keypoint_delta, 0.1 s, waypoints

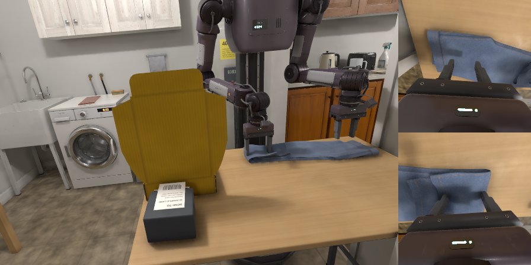R 209 414 830, 0 100 -1, -100 0 -9, 80. L 539 361 810, 0 100 0, -100 0 -9, 50. Base. Camera 436, -3 35 94, 100 8 0

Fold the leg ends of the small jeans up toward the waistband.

R508500502504500500496500500 L502500498498500504498501504 B500500500
